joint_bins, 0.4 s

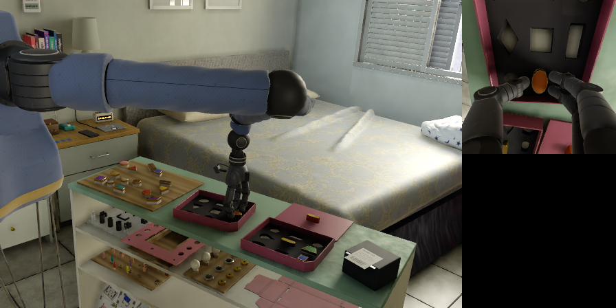R joints 91 59 -112 107 -70 -6 130, 675 -425 42, -1 0 -100, 99 12 -1, 36, tips 0 -29 177, 15 28 178, -15 29 178. Torso joints 782. Base. Camera -597 -1172 798, 80 49 -35, 53 -84 5

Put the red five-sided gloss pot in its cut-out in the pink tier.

138 130 127 133 122 133 131 64 128 128 128 128 128 128 128 127 128 127 128 128 128
